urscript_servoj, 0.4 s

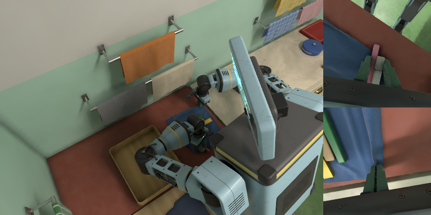R joints 88 32 -82 92 70 -86 -25, 503 -150 21, -1 0 -100, 100 -9 -1, 2. L joints 86 23 -92 114 -98 84 -76, 281 34 20, -34 -7 -94, -23 97 1, 28. Torso joints 444. Base. Camera -16 511 1220, 45 -32 -83, -61 -79 -3
servoj([1.5379, 0.5511, -1.4310, 1.6065, 1.2216, -1.5009, -0.4342]) # right
rq_move(250) # right
servoj([1.4933, 0.4048, -1.6122, 1.9921, -1.7068, 1.4655, -1.3291]) # left
rq_move(190) # left
set_torso([0.444])
set_base([0.000, 0.000, 0.0000])

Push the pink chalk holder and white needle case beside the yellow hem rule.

rq_move(255) # right
servoj([1.4988, 0.4054, -1.6071, 1.9987, -1.6998, 1.4708, -1.3238]) # left
rq_move(201) # left
set_base([0.000, 0.000, -0.0005])
